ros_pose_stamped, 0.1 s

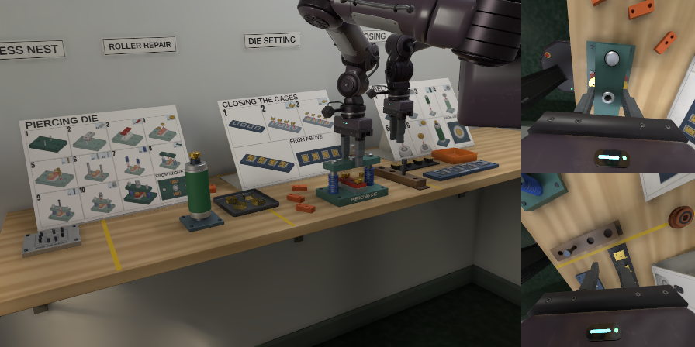R 367 -319 122, 0 0 -100, 68 -73 0, 34. L 413 -60 104, 0 0 -100, 86 -50 0, 48. Base. Camera -5 998 399, 55 -79 -28, -83 -55 -5
right_pose: {position: {x: 0.3669, y: -0.3195, z: 0.1217}, orientation: {x: -0.930, y: -0.367, z: 0.001, w: 0.000}}
right_gripper: {position: 0.0342}
left_pose: {position: {x: 0.4134, y: -0.0603, z: 0.1042}, orientation: {x: -0.867, y: -0.498, z: -0.001, w: 0.002}}
left_gripper: {position: 0.0479}
base: {forward: 0.0000, left: 0.0000, turn_left: 0.000}

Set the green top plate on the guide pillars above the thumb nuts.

right_pose: {position: {x: 0.3666, y: -0.3194, z: 0.1219}, orientation: {x: -0.930, y: -0.367, z: 0.001, w: 0.000}}
left_pose: {position: {x: 0.4136, y: -0.0596, z: 0.1021}, orientation: {x: -0.867, y: -0.497, z: -0.001, w: 0.002}}
left_gripper: {position: 0.0378}
base: {forward: 0.0001, left: 0.0002, turn_left: 0.000}
